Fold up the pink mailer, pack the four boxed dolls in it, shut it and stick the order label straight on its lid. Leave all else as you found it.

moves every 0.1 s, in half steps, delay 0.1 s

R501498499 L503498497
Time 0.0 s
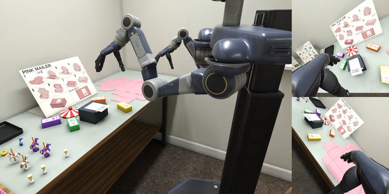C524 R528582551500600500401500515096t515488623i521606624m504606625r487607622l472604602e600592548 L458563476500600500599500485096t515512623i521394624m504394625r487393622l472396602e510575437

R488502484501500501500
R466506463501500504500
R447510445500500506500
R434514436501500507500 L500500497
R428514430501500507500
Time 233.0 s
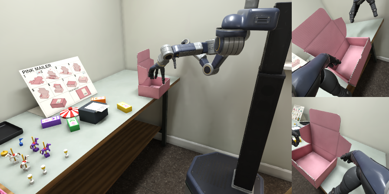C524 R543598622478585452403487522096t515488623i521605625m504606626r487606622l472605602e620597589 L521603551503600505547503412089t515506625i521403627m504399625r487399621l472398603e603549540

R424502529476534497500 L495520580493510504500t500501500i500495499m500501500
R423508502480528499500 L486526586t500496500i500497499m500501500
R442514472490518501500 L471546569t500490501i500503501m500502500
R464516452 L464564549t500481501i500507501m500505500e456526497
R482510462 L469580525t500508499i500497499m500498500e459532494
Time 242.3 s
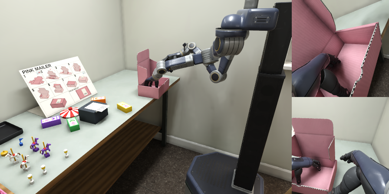C524 R544597612457580458417483553096t515488623i521602625m504607625r487606622l472605602e629606572 L513632576497600503553505415096t514506625i521400625m503390625r487399621l472400605e598562537

R559484508536502486500 L515494516506450503500t501479502i500511502m501510501e545468505
R558484510536500486500 L512494516504450504500t501480501i500510501m500508500e532456509
R556484511536500486500 L508496517504452504500t500513498i500493498m500502499e516448512
R558484510536500486500 L496500520504460504500m500500499
R558486510535500487500 L483500523503470503500
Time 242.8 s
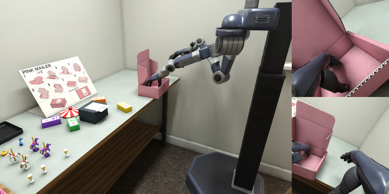C524 R561593616468594489415477547096t515488623i521606624m504607625r487606622l472605602e633607571 L516631581492600505585510448077t515495627i521405626m504400625r487399621l472400605e608552539

R555486510532500487500 L469500520501484501500e470502503
R545488508527502489500 L464500514501496501500
R524492503516502494500 L461500514
L464500514m500499500
L468498513
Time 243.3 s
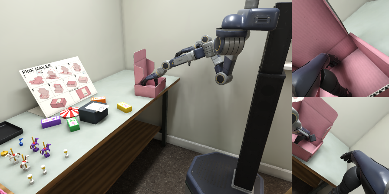C524 R572590619476597511413474542096t515488623i521606624m504607625r487606622l472605602e637608568 L507631587490599505589511457091t515506625i521400625m504401625r487399621l472400605e600552540

R500500497 L480492508
L500474497
L517454489e524462508
L522434488e528448510
L516422491e525448507
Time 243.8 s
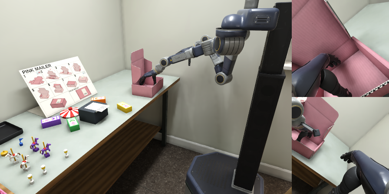C524 R572590619477597511413474542096t515488623i521606624m504607625r487606622l472605602e637608568 L506624588490599505589512457091t515506625i521400625m504400625r487399621l472400605e598549541

L512422492e522450504
L509428492e518456502
L507440493e510464502
L503456494
L502478496
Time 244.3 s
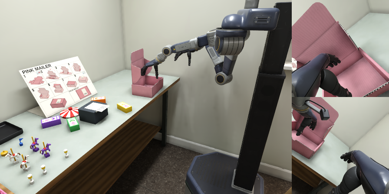C524 R572590619477597511413474542096t515488623i521606624m504607625r487606622l472605602e637608568 L508605586490599505589512457091t515506625i521400625m504400625r487399621l472400605e604536542

hold
hold
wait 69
Lt500502499i500497499m500499500
Lt500510497i500488495m500493498r500497499l500499500
Lt499520491i500478488m500484493r500488495l500493496
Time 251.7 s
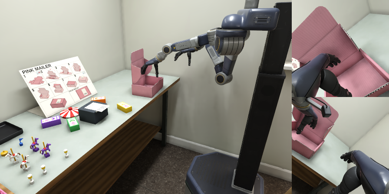C524 R572590619477597511413474542096t515488623i521606624m504607625r487606622l472605602e637608568 L508604586490599505589511457094t515508624i521398624m504399625r487399621l472399604e605534542

Lt501525485i500478486m500476486r500482492l499487491
Lt498519486i500483488m500482489r500476486l498480484
Lt500510490i500491493m500487491l498482483
Lm500493495r500490493
Lr500496497
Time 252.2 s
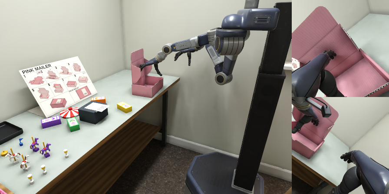C524 R572590619477597511413474542096t515488623i521606624m504607625r487606622l472605602e637608568 L508604586490599505589511457096t514536607i521371608m504372610r487372607l470378587e605534542

hold
hold
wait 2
L503468497500502500500t500499501i500501501m500501501r500501501l500501501
L503436497499504499500t500497503i500503502r500503502l501502502
L500408497499506499500t500498502i500502502m500503502
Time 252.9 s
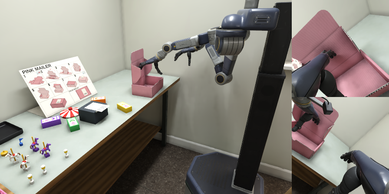C524 R572590619477597511413474542096t515488623i521606624m504607625r487606622l472605602e637608568 L508599586490599505589511456096t515536607i521371608m504370609r487370605l470376585e605533541

L499392493499508499500t500495504i500504502r500504503l501502503e503468497
L500384479497510497500t500499502i500503503m500503503l500500501e504492499
L500390462499510496500t500498502i500502502m500501501r500504504l501503504e503506500
L499424425499510496500t500488507i500508504m500505502e499510501
L498462388497512497500t500497503i500505504m500505504r500504503l501504504e496506501
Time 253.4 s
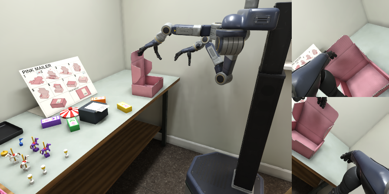C524 R572590619477597511413474542096t515488623i521606624m504607625r487606622l472605602e637608568 L508571580492600504585509449096t515531611i521376612m504373611r487375610l471379589e607527541

L497486372499512499500t500499501e494492500
L496498368500510497500t500502499i500501502m500503503r500504503l500503503e479504503
L492506369499508496500m500503503l500502502e460512507
L485512373497510497500t500499501i500503502m500504503r500503502l500503502e443496506
L467534384497510497500t500498501e421498505
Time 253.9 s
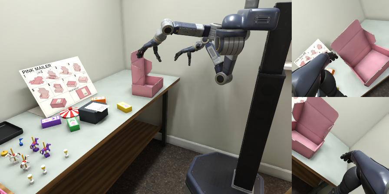C524 R572590619477597511413474542096t515488623i521606624m504607625r487606622l472605602e637608568 L506569546495600504580506440096t515527614i521381616m504380617r487380614l472384593e604528542

L448556401497510497500t500496503m500503502r500502501l500501501e397508500
L433574420497510497500t500493503i500504502m500502501
L427582434497510497500t500499500i500502501m500502501r500502501l500501501
L425584439497508497500t500498501i501500500m500501500l500502501
L426584440499508499500t500494502i500503501m500502501r500502501l500502501e396544463
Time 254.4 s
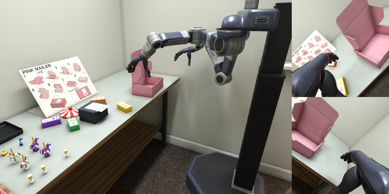C524 R572590619477597511413474542096t515488623i521606624m504607625r487606622l472605602e636608568 L490587524498600502574502432096t515522617i521385618m504384619r487383615l472386595e577533540

L430580444499508499500t500501500i500500501m500501501r500501501e407540458
L434574449499508501500t500499501i500499500m500499500r500501501l500501501e416538452
L444564456499506501500t500494503i500503501m500502501l500500501
L456550467500504500500t501500500i500501500m500501500
L477526481t500497501i500503502
